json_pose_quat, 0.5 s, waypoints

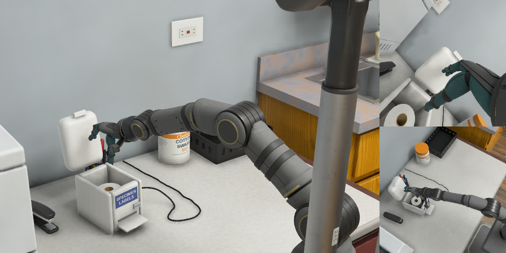R 742 154 217, 44 8 -90, 88 16 44, 81, tips 12 -8 104, 18 86 105, 3 86 105. Camera -560 785 920, 74 -53 -41, -58 -81 1
{"arm": {"position": [0.742, 0.154, 0.217], "rotation": [0.146, 0.625, 0.747, 0.174], "gripper": 0.081, "thumb": [0.012, -0.008, 0.104], "index": [0.018, 0.086, 0.105], "middle": [0.003, 0.086, 0.105]}}

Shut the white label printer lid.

{"arm": {"position": [0.776, 0.159, 0.279], "rotation": [0.254, 0.567, 0.717, 0.317], "gripper": 0.080, "thumb": [0.012, -0.007, 0.104], "index": [0.018, 0.085, 0.106], "middle": [0.003, 0.086, 0.106]}}
